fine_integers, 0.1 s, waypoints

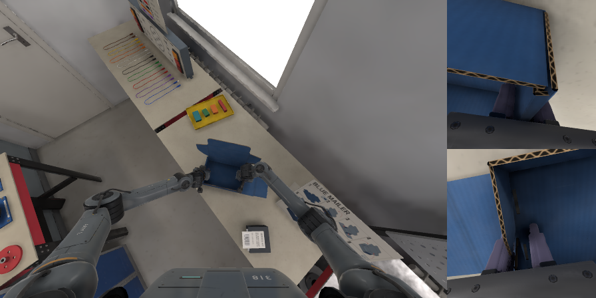R 378 -121 21, 0 0 -100, 21 98 0, 26. L 437 115 29, 45 -12 -89, 22 98 -2, 22. Base. Head 0 69. Camera 216 0 966, 36 0 -93, 0 -100 0
37767,-12071,2143,-3345,-31233,59,2560,43733,11489,2899,2899,26459,-972,2179,0,0,0,-3,12003

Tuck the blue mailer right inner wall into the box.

37753,-12118,3072,-3336,-31217,14,2559,43726,11486,2851,2929,26509,-977,2179,0,-27,-9,-8,12003
